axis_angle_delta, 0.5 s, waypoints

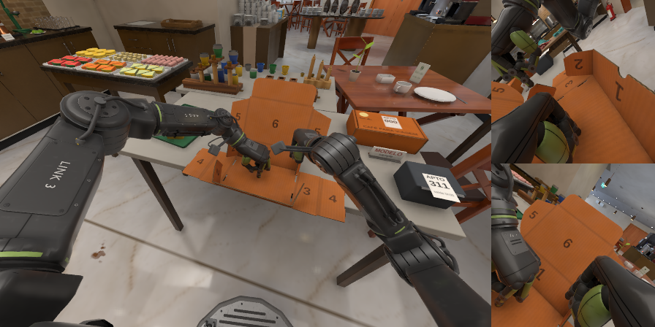R 529 -95 908, 32 10 -94, 95 2 33, 0, tips 21 44 80, 18 45 124, 6 43 74, -10 40 66, -23 39 59. L 517 5 815, -4 -16 -99, 19 97 -16, 0, tips 21 -44 81, 17 -46 124, 6 -44 74, -10 -40 66, -22 -38 60. Base. Head 6 45. Camera 100 8 1284, 70 7 -71, 10 -99 0

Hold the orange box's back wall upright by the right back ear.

right position: -2.5 -2.2 3.2; rotation: -0.26 -0.27 0.93 7.3; thumb: 0.0 0.0 0.0; index: 0.0 0.2 0.1; middle: 0.0 0.0 0.0; ring: 0.0 0.0 -0.1; little: 0.0 0.0 0.0
left position: 0.0 0.1 -1.3; rotation: 0.99 -0.09 -0.12 0.6; thumb: 0.1 0.0 0.0; index: -0.2 -0.9 0.3; middle: 0.0 0.0 0.0; ring: 0.0 -0.1 0.0; little: 0.1 -0.1 0.0
base: 0.0 0.0 0.0
head: -0.1 0.0
